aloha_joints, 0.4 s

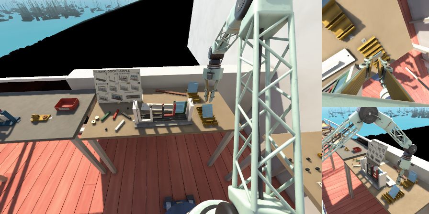R joints 15 49 85 -5 63 33, 789 -226 152, -31 -1 -95, -66 -71 22, 18. Torso joints 149. Base. Camera 62 205 782, 72 -5 -69, -7 -100 0
[0.254, 0.858, 1.478, -0.093, 1.108, 0.574, 0.10, 0.149, 0.000, 0.000, 0.000]

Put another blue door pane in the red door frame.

[0.239, 0.956, 1.301, -0.113, 1.333, 0.846, 0.10, 0.149, 0.000, 0.000, 0.000]
